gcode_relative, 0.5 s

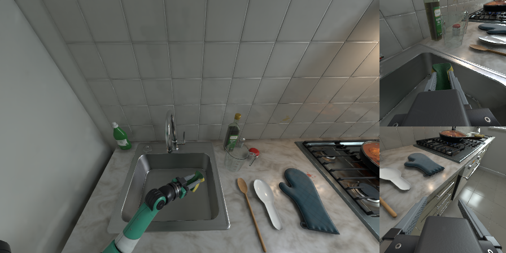R 535 -200 992, 84 0 -54, 0 -100 0, 80. L 453 312 965, 87 10 -49, 12 -99 0, 29. Base. Head 55 41. Camera 248 69 1608, 43 62 -66, 82 -57 0

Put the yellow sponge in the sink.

T2 G91 G1 X19.6 Y27.1 Z-112.4 A-2.2 B8.7 C0.6 S27.2
